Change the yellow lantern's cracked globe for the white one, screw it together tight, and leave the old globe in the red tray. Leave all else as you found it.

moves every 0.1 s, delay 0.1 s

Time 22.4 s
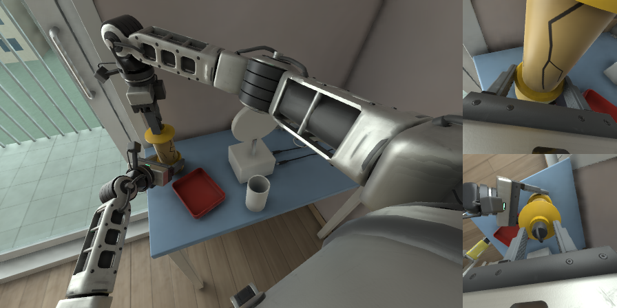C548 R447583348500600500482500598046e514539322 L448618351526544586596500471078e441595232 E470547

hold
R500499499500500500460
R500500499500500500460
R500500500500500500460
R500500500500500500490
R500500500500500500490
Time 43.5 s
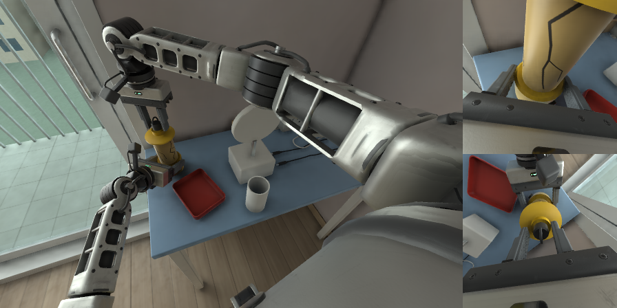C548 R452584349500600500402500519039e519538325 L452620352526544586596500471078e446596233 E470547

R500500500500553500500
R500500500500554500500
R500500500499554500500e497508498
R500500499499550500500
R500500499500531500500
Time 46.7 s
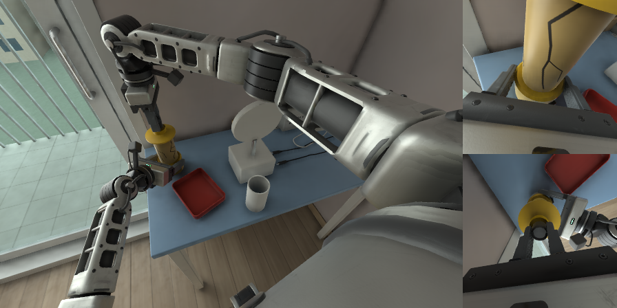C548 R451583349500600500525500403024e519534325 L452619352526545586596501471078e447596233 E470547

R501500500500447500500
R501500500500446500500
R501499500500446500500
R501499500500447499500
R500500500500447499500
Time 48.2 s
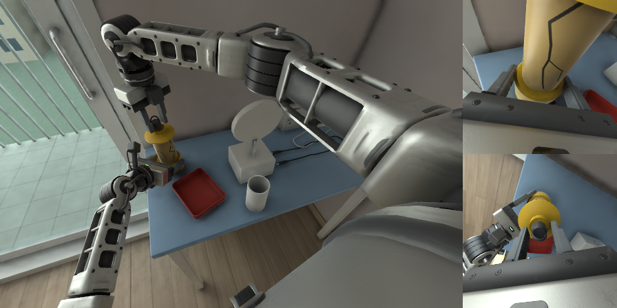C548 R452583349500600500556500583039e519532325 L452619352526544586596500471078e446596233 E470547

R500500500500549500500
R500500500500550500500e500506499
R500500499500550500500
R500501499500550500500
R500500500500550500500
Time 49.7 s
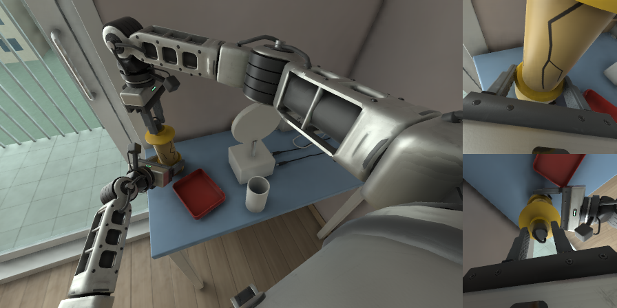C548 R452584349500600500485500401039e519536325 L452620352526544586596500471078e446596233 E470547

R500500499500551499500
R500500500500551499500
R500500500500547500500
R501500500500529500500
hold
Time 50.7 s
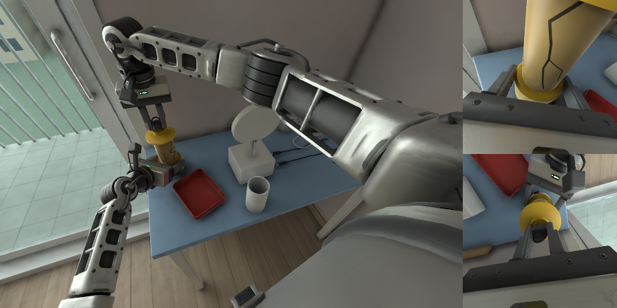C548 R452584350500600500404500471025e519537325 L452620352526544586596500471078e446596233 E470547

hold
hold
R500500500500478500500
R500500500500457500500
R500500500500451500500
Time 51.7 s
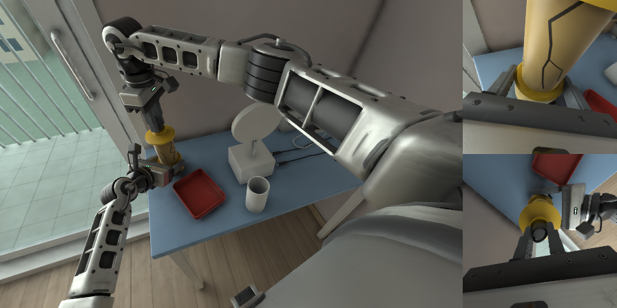C548 R452584350500600500491500400024e520535325 L452620352526544586596500471078e446596233 E470547

R500500499500449500500
R500500499500449500500
R500500499500450499500
R500500499500450499500
R500500499499449499500
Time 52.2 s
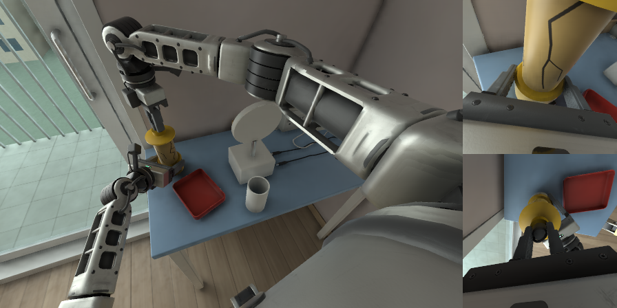C548 R452584350499600501570501429024e520534326 L452620352526543586596500471078e446596233 E470547

R501500500499449499500e498502499
R501500499500450499500
R501500499500450499500
R501499500500450499500
R500500500500450500500
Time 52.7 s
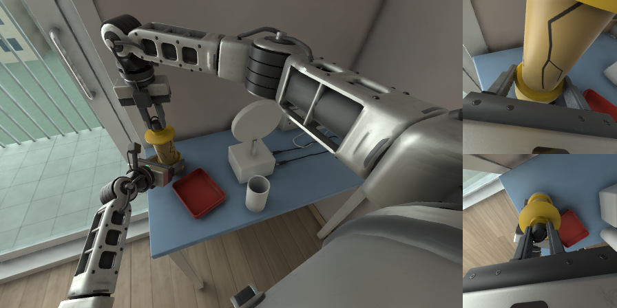C548 R452583349500600500596500526024e520533325 L452619352526544586596500471078e447596233 E470547

R500500500500450500500
R501499500500453500500
R501498499500471500500
R501496500
R500496500500499499500
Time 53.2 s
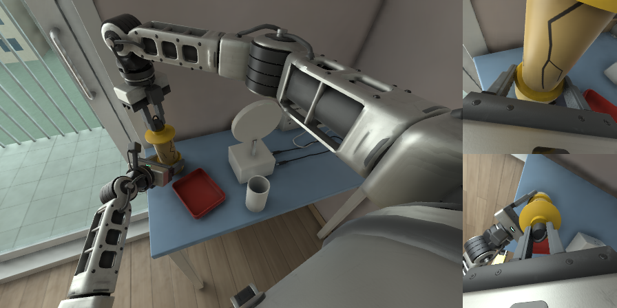C548 R452583349499600500554500584024e520532326 L452619352526544586596501471078e447596233 E470547

R500498500
R500500499500500500500
hold
hold
R501484500 L500500500500500499518
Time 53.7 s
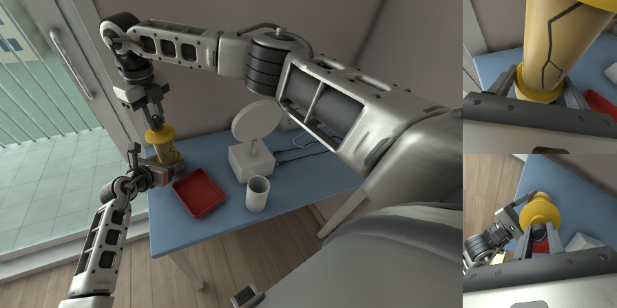C548 R452582349500600500554500584024e520532325 L452619352526544586596500471078e446596233 E470547

R503469501500501500500 L499499498500500500522
R512465506500506500500 L496492488499500500500
R523470511500511500500 L494485478
R531477516500515500500 L493475473498502500500
R534484517500517500500 L492468472496503501491
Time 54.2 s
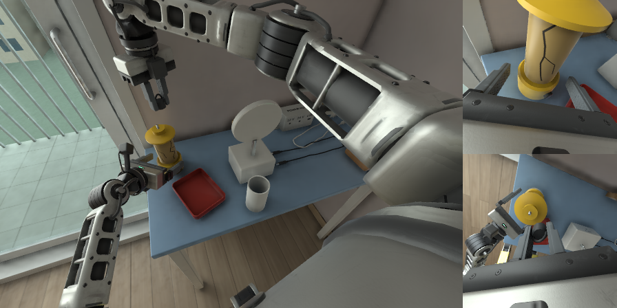C548 R457569352500600500561500579024e524525327 L450615347526544586596500471100e446598229 E470547

R535488518500518500500 L493463476494505502500
R536488518500518500500 L495460482493507503483
R535488518499518500500 L497457490492507503500e482489520
R533489517499517499500 L498456498492507504491e483483530
R527491514500513499500 L498457506492507504500e482476537
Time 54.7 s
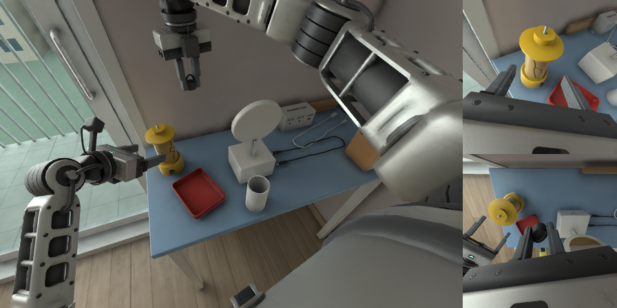C548 R476561362499600500584501554024e540523331 L447595336532554578593500462081e438596229 E470547

R519494509500509500500 L499460511492507503496e484472539
R509497505 L500469511494505502500
R503499502500501500500 L500478508496504501500
L499489504
hold
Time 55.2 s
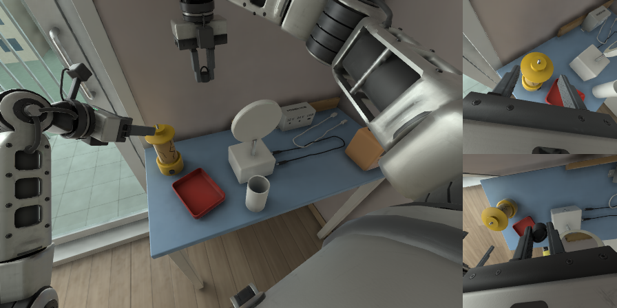C548 R485558367500600500591500541024e545522331 L446575340537565566588500452068e430584246 E470547

L500500500
hold
hold
hold
L500501500
hold
L500501500
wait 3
L504509509500500500494
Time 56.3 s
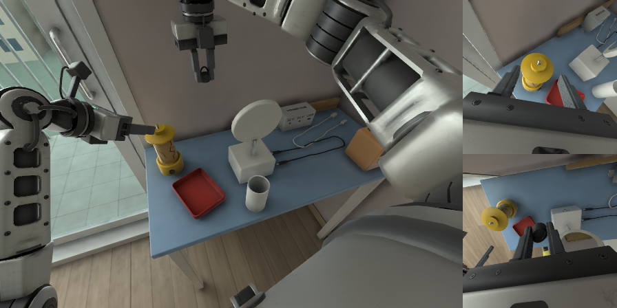C548 R485558367500600500591500541024e545522331 L446575341537565567588500452068e430583247 E470547

L509517518500500500489
L512520522
L511519520
L508515515
L505509510
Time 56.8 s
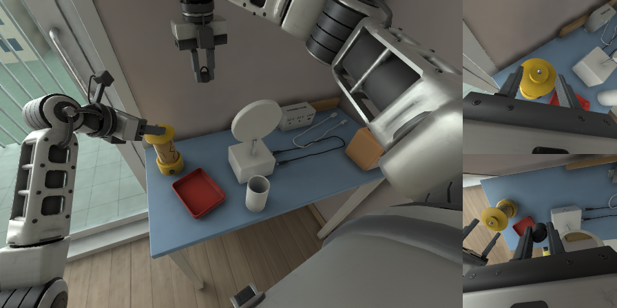C548 R485558367500600500591500541024e545522331 L451583349537565566587499452057e433582249 E470547

L502504505500500501500
L501501501500500501497
hold
hold
L500500500500500500460
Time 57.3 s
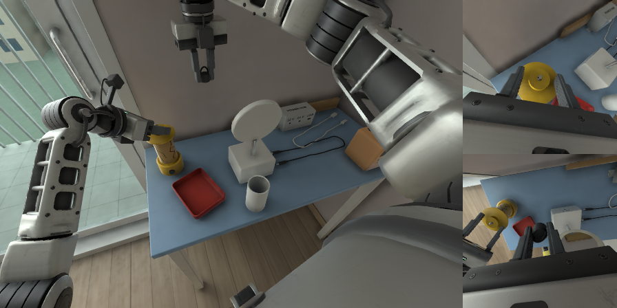C548 R485558367500600500591500541024e545522331 L452586352536565566588500452054e434581250 E470547

L500500500500500500460
L500500500500500500490
L500500500500500500490
L500500500500500500490
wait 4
L500486500e502496505
L500472500
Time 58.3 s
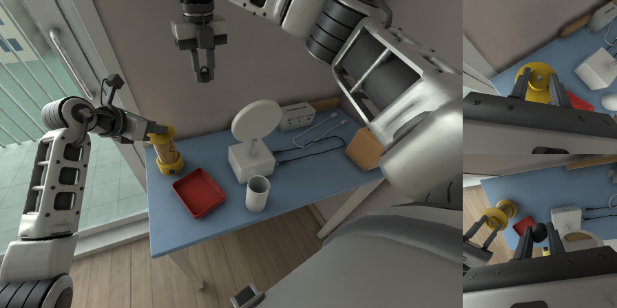C548 R485558367500600500591500541024e545522331 L452585352536565566588500452034e434581250 E470547

L500468500
L500473500
L500485500
L500495500
hold
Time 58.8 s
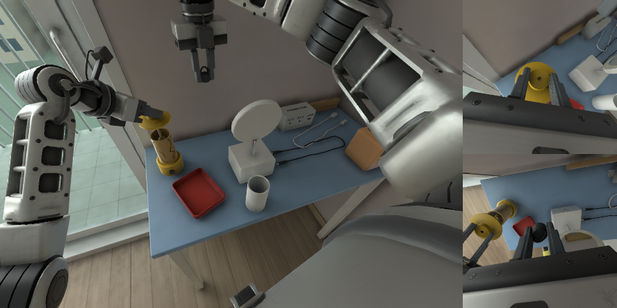C548 R485558367500600500591500541024e545522331 L452572352536565566588500452034e433576255 E470547

hold
L503500485500501500500
L506501469500503500500e500518483
L508504460500504499500e501523476
L509510456500504499500e500525471
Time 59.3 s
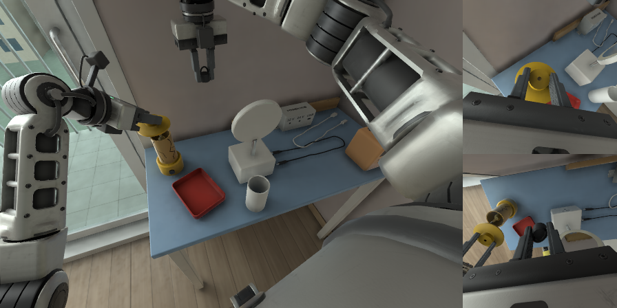C548 R485558366500600500591500541024e545522331 L454572343538565566586501449034e433580251 E470547

L509519456500504500500e501526466
L509526459499504500500e503526463
L508531463499503500500
L507535466500502500500
L507536467500502500500
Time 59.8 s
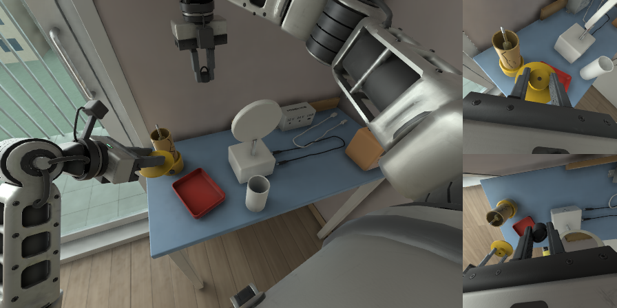C548 R485558367500600500591500541024e545522331 L458585321542565563583500444034e434594232 E470547

L507536467500502500500e507515454
L506536468500502499500e508512454
L506536468500502499500e507508454
L506537471500502500500e506505457
L505537475499502500500e506501462
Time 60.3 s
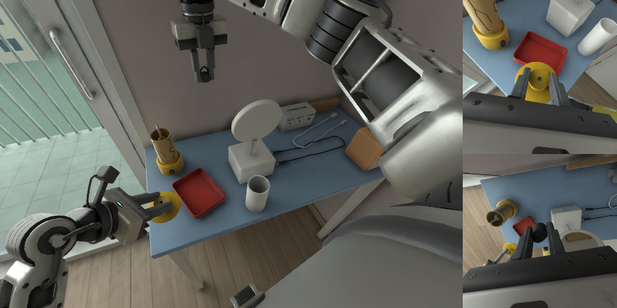C548 R485558367500600500591500541024e545522331 L462606303545565562581500441034e438602206 E470547

L503533484e505500473
L501528492
L501521497
L500512499
L500506500
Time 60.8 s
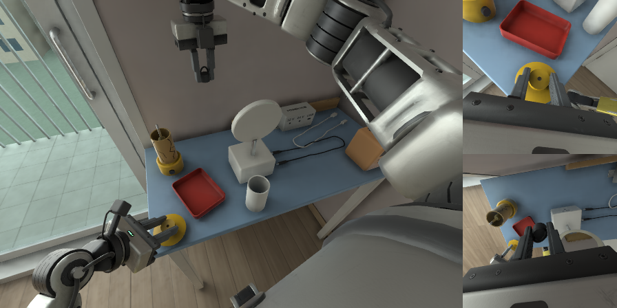C548 R485558367500600500591500541024e545522331 L463621297546565561580499440034e440602193 E470547

L500502500
L500500500500500501500
hold
hold
L500500500500500500518
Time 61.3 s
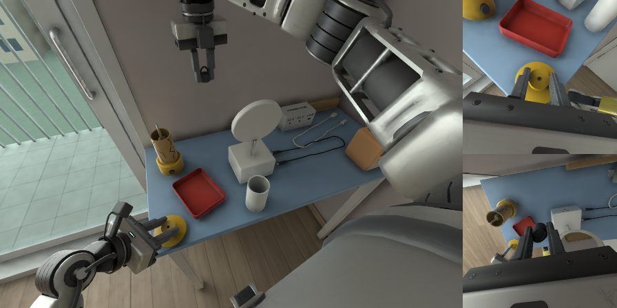C548 R485558367500600500591500541024e545522331 L463622296545565561580500440034e440602193 E470547

hold
hold
hold
L499498500500500499510
L494485499
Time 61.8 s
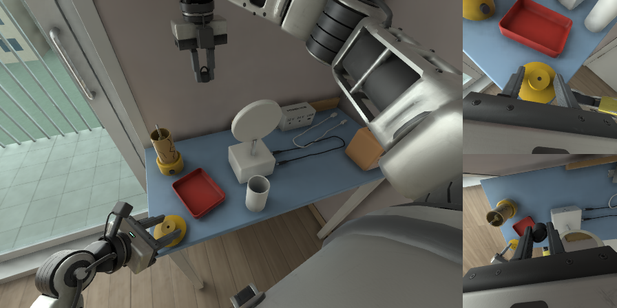C548 R485558367500600500591500541024e545522331 L463622296545565561580500440062e440602193 E470547

L489472500501499500508
L486469516501498500500
L485471535500497500507e494500542
L485473544500496499500e496497550
L485474545501496499506e494493549
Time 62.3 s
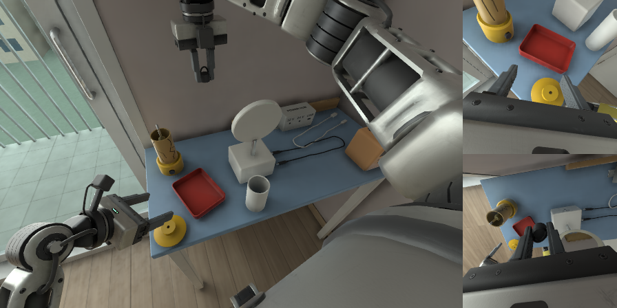C548 R485558367500600500591500541024e545522331 L457609304544564563582500443077e436602203 E470547

L485474545501496500500e493489547
L486474545501496500507e494486546
L486475544501496500500e495483544
L486476542501496500504e495481540
L488480534501497500500e496482532
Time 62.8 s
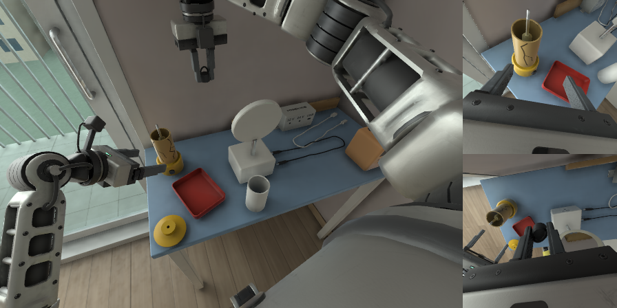C548 R485558367500600500591500541024e545522331 L448593331539563567586500449094e433595229 E470547

L492486525501498500500
L496493513
hold
hold
hold
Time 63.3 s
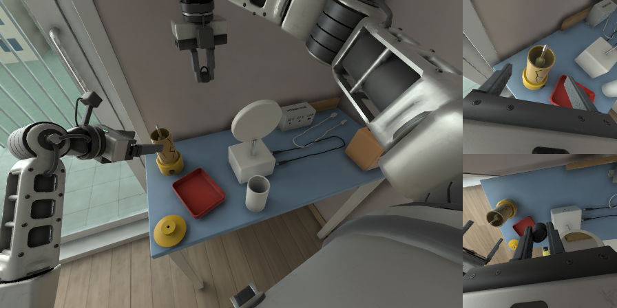C548 R485558367500600500591500541024e545522331 L446588340538563568587500451094e431589240 E470547

L500500500
L502503504500499500494
L506510511
L510516518500500500488
L511519521
L511519521500500500494
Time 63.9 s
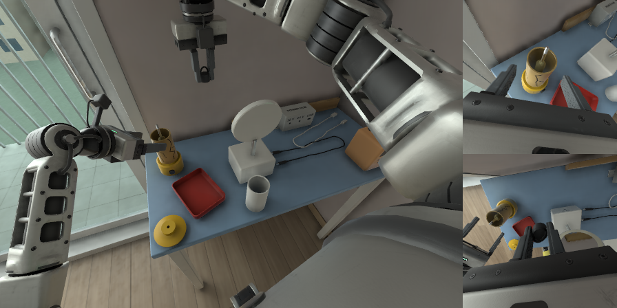C548 R485558367500600500591500541024e545522331 L448592345538563568588500452080e433588242 E470547

L511517519
L508513515
L506509510
L503506505
hold
